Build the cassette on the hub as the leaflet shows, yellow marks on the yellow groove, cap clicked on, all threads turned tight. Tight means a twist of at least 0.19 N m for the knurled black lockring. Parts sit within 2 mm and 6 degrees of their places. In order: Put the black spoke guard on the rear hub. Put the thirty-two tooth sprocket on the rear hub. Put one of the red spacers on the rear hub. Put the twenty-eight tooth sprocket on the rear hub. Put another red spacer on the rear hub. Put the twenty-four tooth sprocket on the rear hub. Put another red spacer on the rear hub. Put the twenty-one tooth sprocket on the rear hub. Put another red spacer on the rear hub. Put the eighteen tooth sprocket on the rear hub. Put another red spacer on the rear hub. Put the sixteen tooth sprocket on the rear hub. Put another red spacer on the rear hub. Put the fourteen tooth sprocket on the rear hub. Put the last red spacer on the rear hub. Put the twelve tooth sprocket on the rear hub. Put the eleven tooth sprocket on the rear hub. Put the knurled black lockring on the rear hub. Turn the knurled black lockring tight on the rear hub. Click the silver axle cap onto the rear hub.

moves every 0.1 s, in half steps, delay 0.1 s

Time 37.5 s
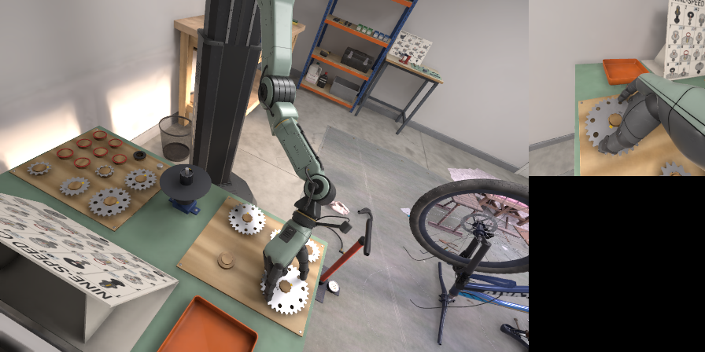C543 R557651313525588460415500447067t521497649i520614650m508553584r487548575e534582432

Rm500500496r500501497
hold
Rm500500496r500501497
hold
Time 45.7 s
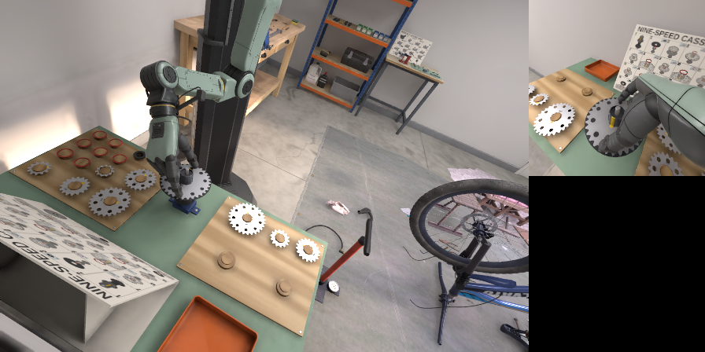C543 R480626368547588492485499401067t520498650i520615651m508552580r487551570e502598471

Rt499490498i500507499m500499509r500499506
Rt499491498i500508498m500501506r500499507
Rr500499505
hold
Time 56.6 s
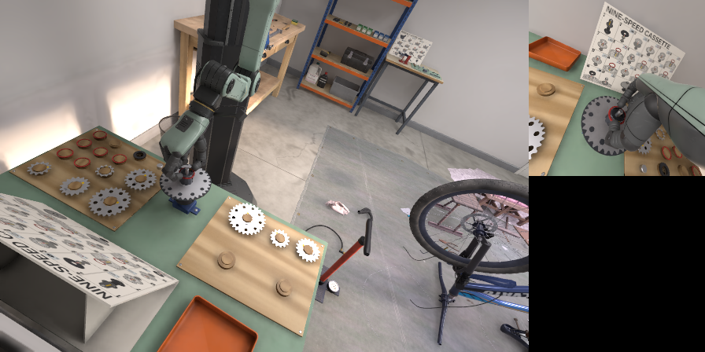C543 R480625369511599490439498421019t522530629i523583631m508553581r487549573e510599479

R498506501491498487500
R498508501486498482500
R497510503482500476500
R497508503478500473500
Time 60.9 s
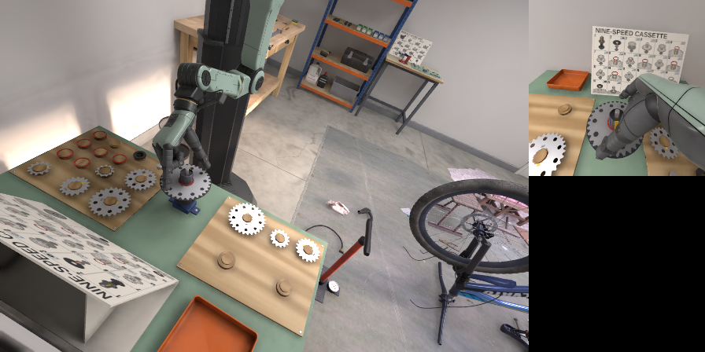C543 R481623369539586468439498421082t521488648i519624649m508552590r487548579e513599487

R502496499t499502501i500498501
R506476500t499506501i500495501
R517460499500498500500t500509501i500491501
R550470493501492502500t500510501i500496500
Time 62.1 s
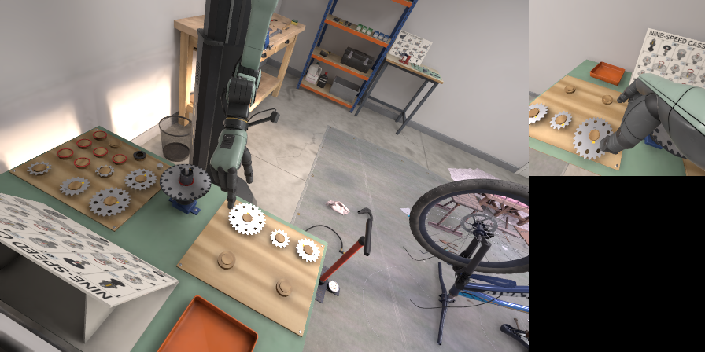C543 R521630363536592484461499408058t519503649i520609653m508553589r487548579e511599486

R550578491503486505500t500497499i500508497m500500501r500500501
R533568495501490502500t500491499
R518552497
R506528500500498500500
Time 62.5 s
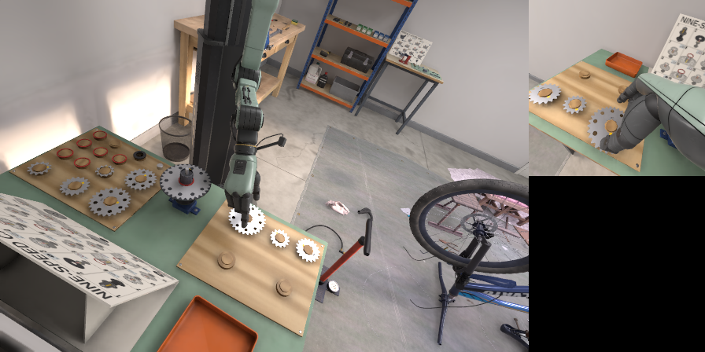C543 R529643362534593489469500405062t520501648i520611652m508552590r487548580e511599484

hold
Rt500511501i500499500m500500499r500500499
Rt501527500i501483502m500500496r500500497
Rt500499500i500508498m500500499r499500500
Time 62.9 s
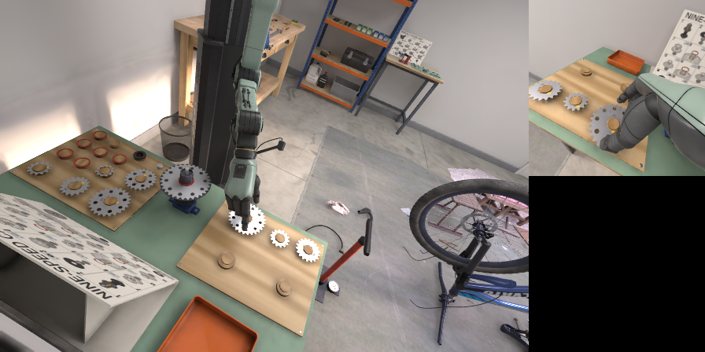C543 R530646363534593489469500405049t520510649i520604653m508553589r487548579e511599485

Ri499512497m500500501r500500501
Ri499517496
Ri499508497
hold
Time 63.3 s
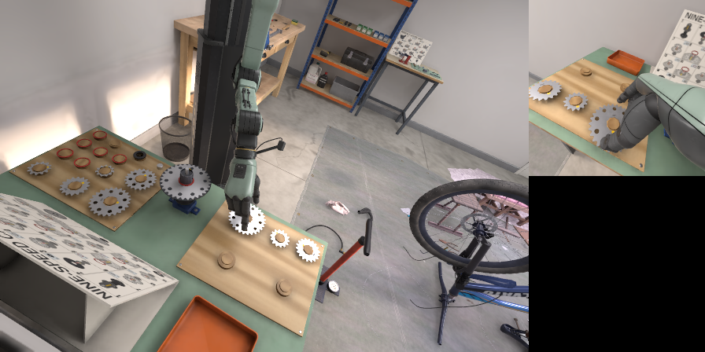C543 R530646362534593489469500405061t520502649i520611652m508553589r487548580e511599485

Rt500499500
Rt500510501i500499500m500500499r500500499
Rt501527500i501483502m500500496r500500497
Rt502541496i502467500r500500496
Rt502534495i502469498m500500496
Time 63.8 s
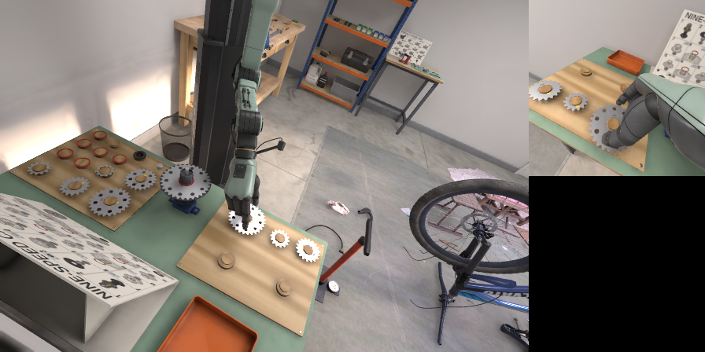C543 R530646362534593489469500405028t520525649i521591654m508553586r487548577e511599485

Rt499475500i499523496m500500503r500500503
Rt498459502i498533497m500500504
Rt498459501i498537497m500500503
Rt500482499m500500502
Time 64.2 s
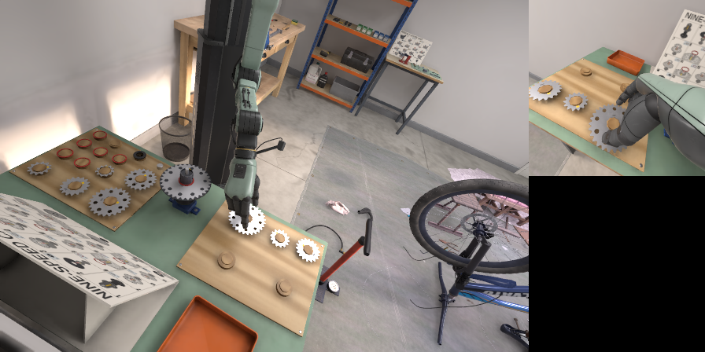C543 R530646362534593489469500405057t519505650i519608651m508552589r487548579e511599485

Rm500500501
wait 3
Rt500503500i500497500
Rt500504500i500495500
Rt500504500
Rt500504500i501497500
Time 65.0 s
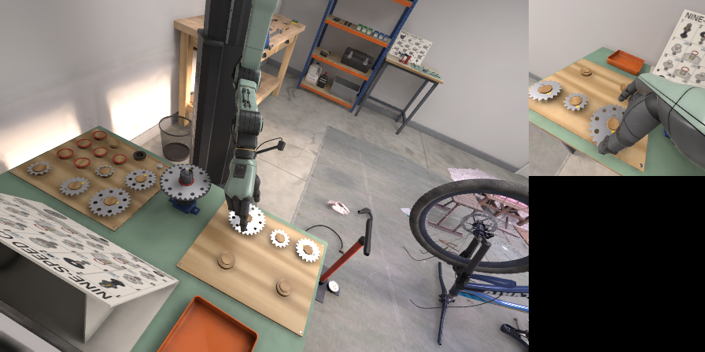C543 R530646362534593489469500405067t520497649i519614650m508552590r487548580e511599485

Ri501497500m500500499r500500499
Rt500512501i501488501m500500497r500500497
Rt500500499i499500500m499500500r500499500
Rt500498499m500500501r500500501
hold
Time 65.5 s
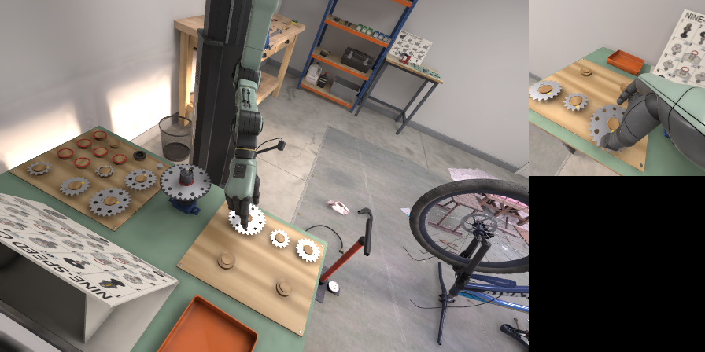C543 R530646362534593489469500405060t520503649i519609650m507552589r487548579e511599485

Rt500498500i500502499
hold
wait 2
R500514500
R498528499
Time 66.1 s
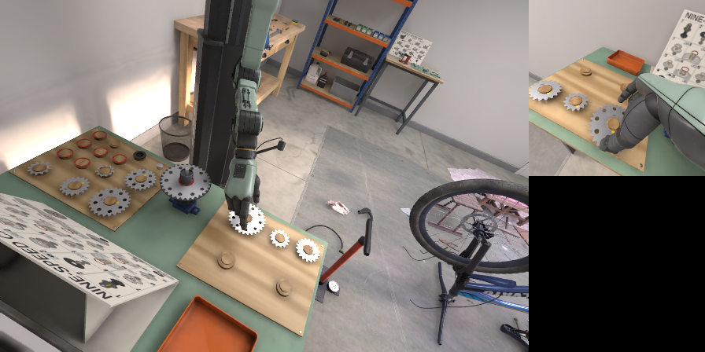C543 R530646362534593489469500405063t520500649i519611650m508553590r487548580e511599485

R498528499
R498520499
R500510500
hold
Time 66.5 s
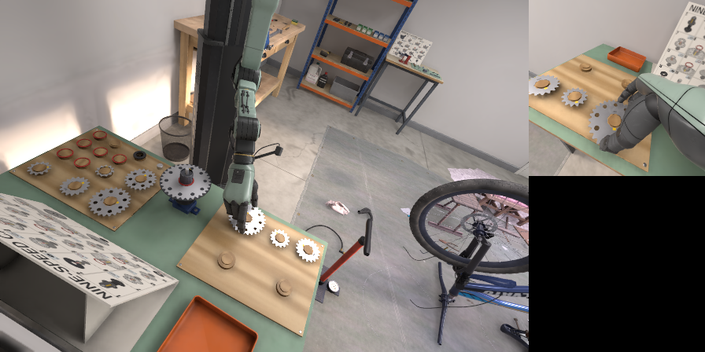C543 R529651362535593489469500405063t520500649i519611650m508553590r487548580e511599485

R499502502
Ri500501501
R500502500t499502500i500496501
Rt499505500i500494500
Ri500496500
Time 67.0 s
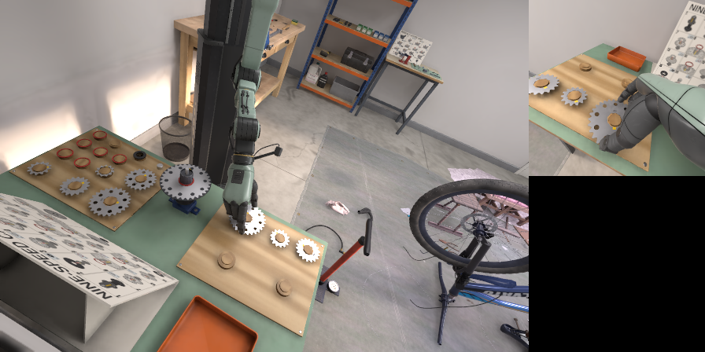C543 R529651362534593489469500405062t520501649i519610650m508553590r487548580e511599485

Rt500505500i500497500
Rt500501500i500499500
Rt500506500i500494500m500500499r500500499
Rt500511500i501489500m500500496r500500496
Rt500514500i501486500
Rm500500496r500500496
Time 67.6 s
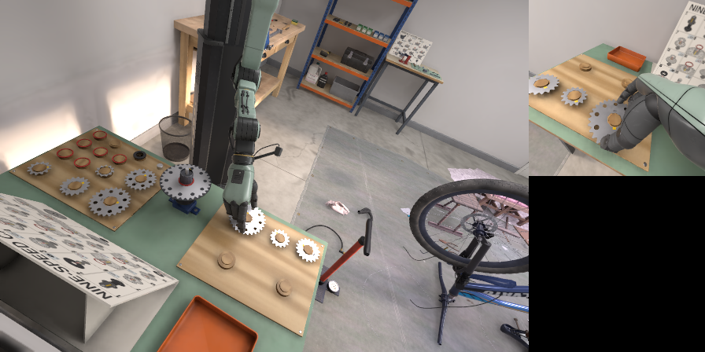C543 R529651362534593489469500405058t520503648i520608650m508553587r487548577e511599485

Rt500514501m500500496r500500497
Rm500500496r500500497
Rm500500496r500500497
Rm500500496r500501497
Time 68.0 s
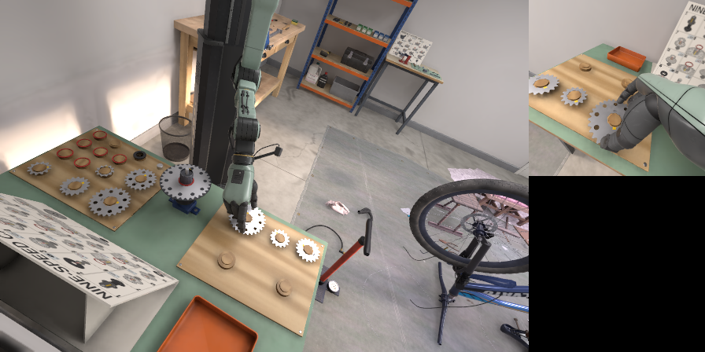C543 R529651362534593489469500405058t520504649i520608650m508553582r487549573e511599485

hold
Rm500500497r500501497
R500500500m500501497r500501497
R500490500
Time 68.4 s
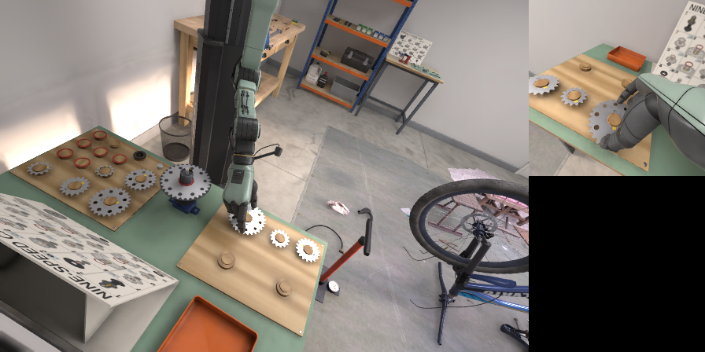C543 R529651362534593489469500405058t520504649i520608650m508553578r487550570e511599485

R500478500
R501470498r500502499
R500470500
R500480500
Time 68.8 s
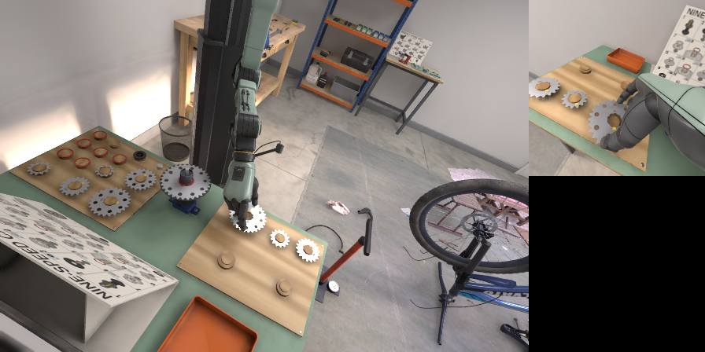C543 R529647362534593489469500405058t520504649i520608650m508554576r487551568e511599485

hold
hold
hold
R491474502500502500500
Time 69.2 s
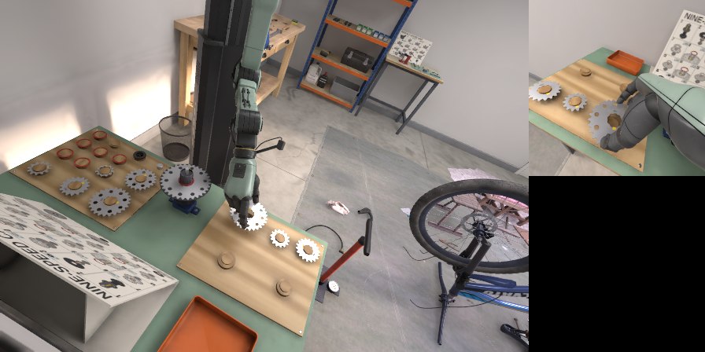C543 R529645362534593489469500405058t520504649i520608650m508554576r487552567e511599485

R479448502500506500500
R462430504502510499500
R446420506505512497500
R440414506505514497500
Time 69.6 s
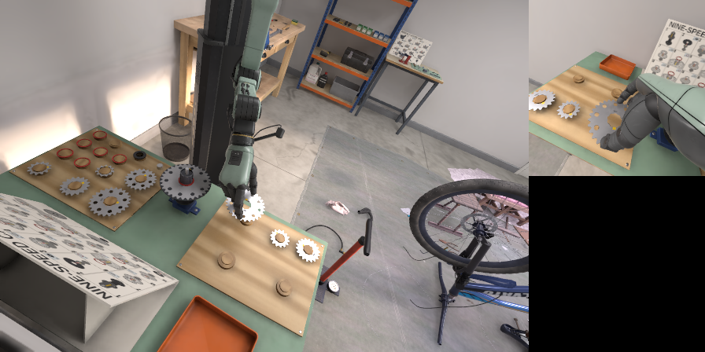C543 R523633363535593488464501407058t520503649i520608650m508554576r487552567e511599484

R436414507505516497500
R432418506505516497500
R428424507504516499500
R417440508506518500500
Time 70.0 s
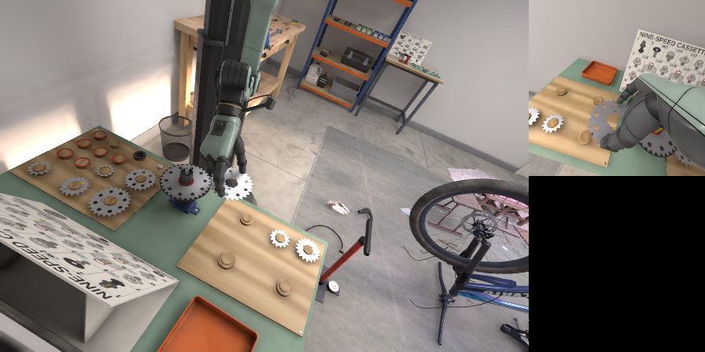C543 R508615365535593486453505412058t520503649i520608650m508554576r487552567e510599479

R404460511507518498500
R397480511505516497500
R402498510504514499500
R428518507504510499500
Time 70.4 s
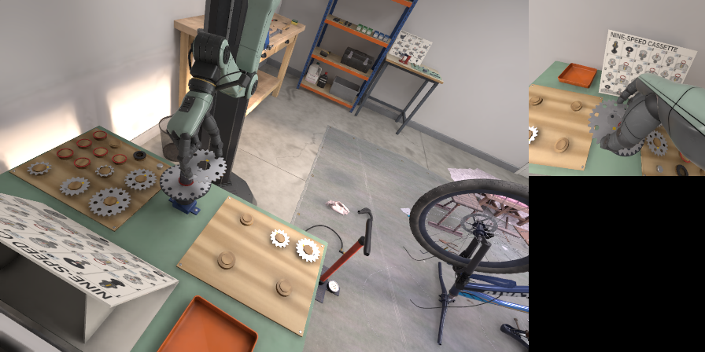C543 R485608367535592485441509420058t520503649i520608650m508554576r487552567e506598471

R460534503502508501500
R485538502
R498534501
R500518500
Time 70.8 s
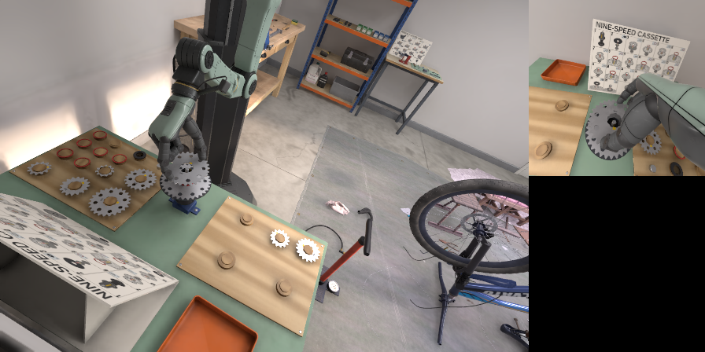C543 R480614367535592485439510422058t520503649i520608650m508554576r487552567e506598472

R500506500500500500500
hold
hold
R499502502
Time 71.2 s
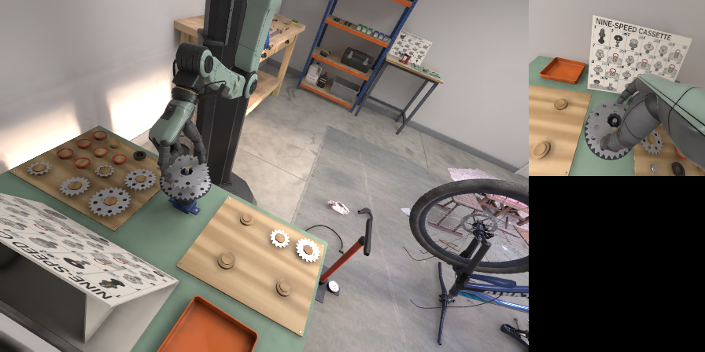C543 R479616367535592485439510422058t520503649i520608650m508554576r487552567e507598474

R499504502
R500506500
R500506500
hold
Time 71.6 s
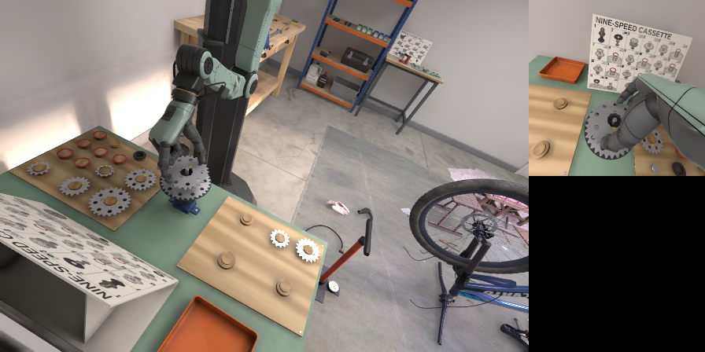C543 R479618367535592485439510422058t520503649i520608650m508554576r487552567e507598474

R501500502
R503500505
R503500505
R503500503497500503500
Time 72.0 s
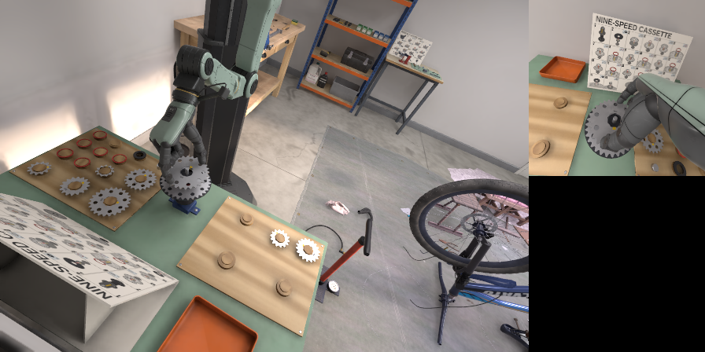C543 R480618368535592484439510422058t520504649i520608650m508554576r487552567e507599475

R503500505492500508500
R503500505489500509500
R503502505490500507500
R501502502
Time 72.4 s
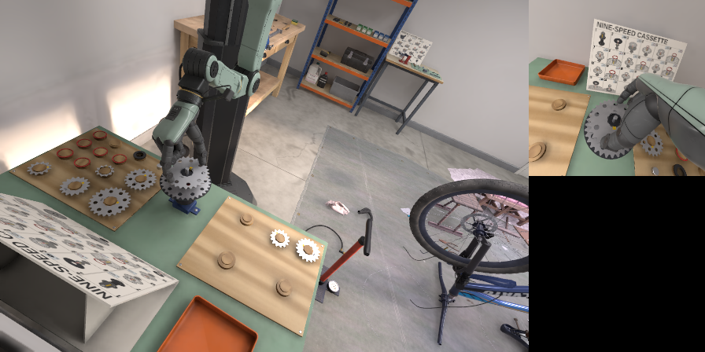C543 R480618368530593479438502421058t520504649i520608650m508554576r487552567e509599479

R500502500498500501500
hold
hold
hold
R500502500
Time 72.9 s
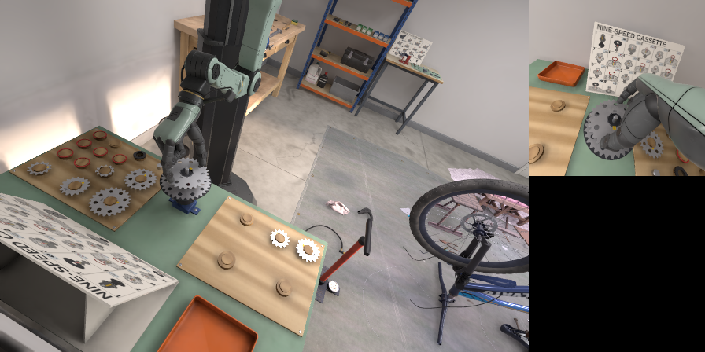C543 R480618368529593477438500421058t520504649i520608650m508554576r487552567e510599481

R498506499
R500508500
R500510500
R500512500
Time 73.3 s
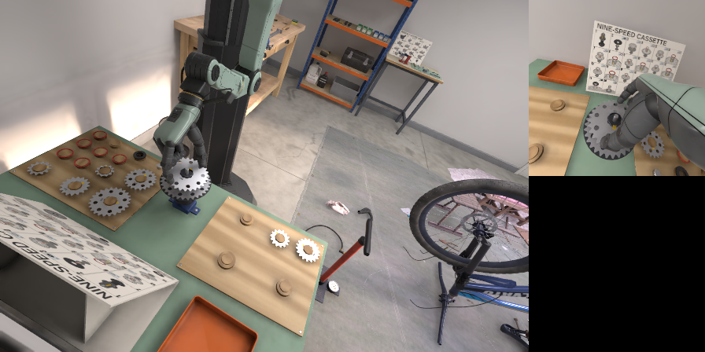C543 R480620368529593477438500421058t520504649i520608650m508554576r487552567e510599482

R500510500
R500508500
R500508500
R500510500
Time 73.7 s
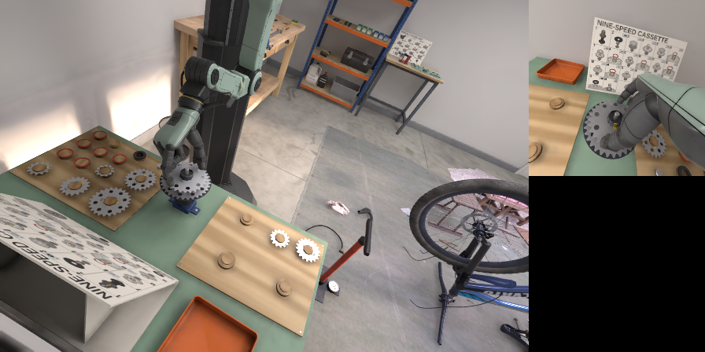C543 R480622368529593477438500421058t520504649i520608650m508554576r487552567e511599483

R500510500
R500510500
R500510500
R500508500
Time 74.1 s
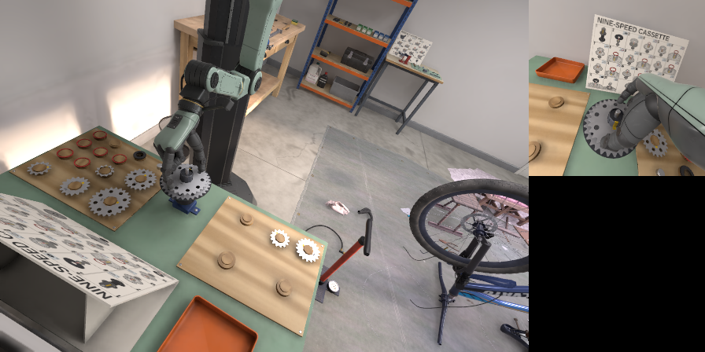C543 R480625368529593477438500421058t520504649i520608650m508554576r487552567e511599483

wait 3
Rt500513500i500487501
Rt500506501i500495502m500500501r500499501
Rt500498501i500504501m500499506r500498504
Rt500489500i500515499m500501508r500499506
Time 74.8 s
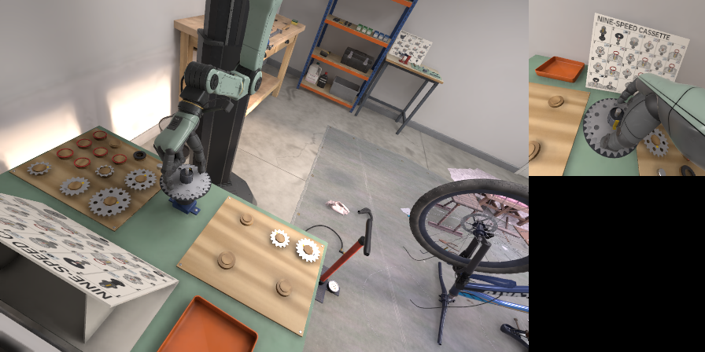C543 R480625368529593477438500421058t520504649i519608651m508554577r487552568e511599484

Rt500485498i500514498m500501509r500499506
Rt500488498i500510498m500500507r500499507
Rt500492498i501504499m500499505r500499506
Rr500498505
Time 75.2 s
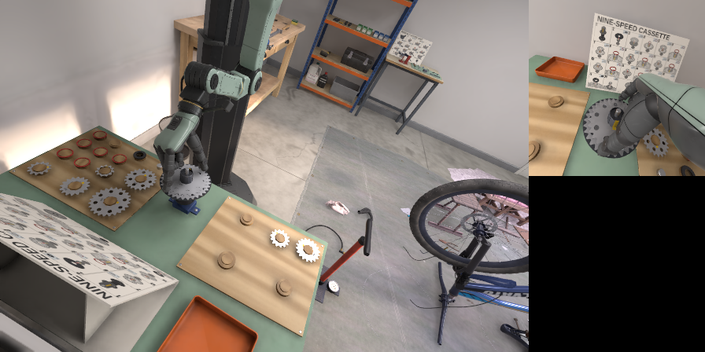C543 R480625368529593477438500421078t520490648i519619650m508554587r487550576e511599484

hold
hold
hold
R495478503t500504501i500499500
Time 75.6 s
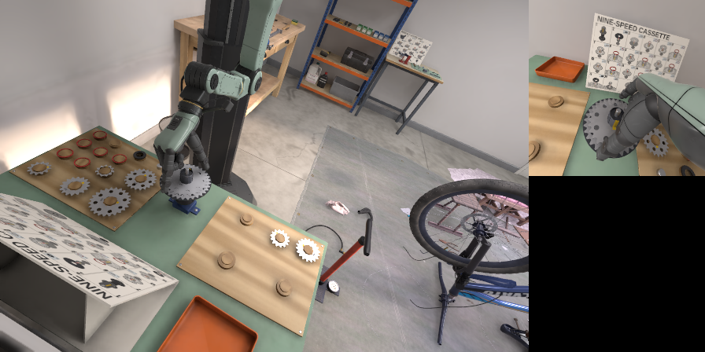C543 R480625368529593477438500421083t520487647i520625649m508553589r487548580e511599484

R485460508t500509501i500496501
R459472528501500502500t500512501i500493501
R433496546503500503500t500512500i500491501
R420514555503500503500t499511500i499490500
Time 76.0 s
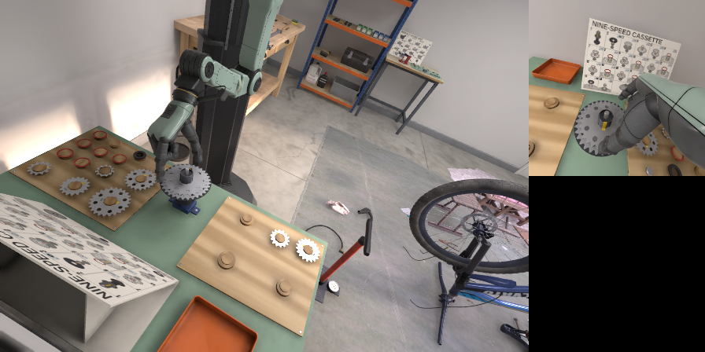C543 R471620374527594478438499421067t520499649i520617650m508553589r487548580e511599483

R420524557503500503500t499511500i499490500
R420528557503500505500t500509498i500490500
R420530555505500505500t501510491i500490497
R420530555505500505500t502511484i500489492
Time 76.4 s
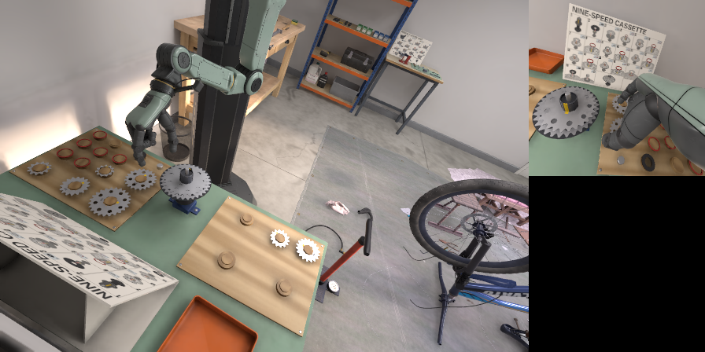C543 R455625385526594479439499421050t519511648i520606650m508553589r487548580e511599484

R420530555505500505500t502510482i501490486
R420530555t501505490i502490484
R420530555503502505500t501505495i502495491
R420530555504502507500i501496494
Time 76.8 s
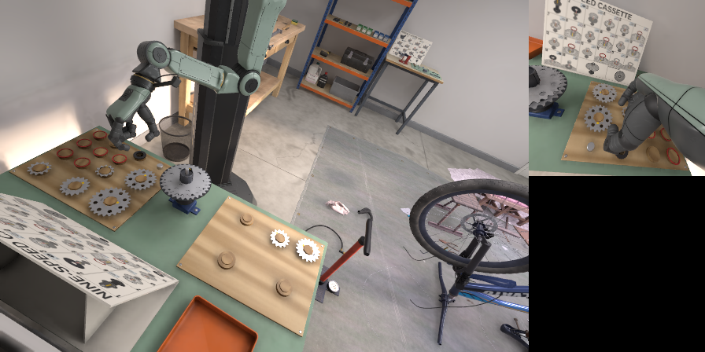C543 R435633399523596481439499421030t522523630i522590632m508553589r487548580e508599481

R420530555505500505500t500503498i500499500
R418528554505500505500t501508497i501493499m500499498r500501497
R420528555505500505500t500499500i500499500m500499501r500501500
R420528555505500505500t500501500i500497498m500500501
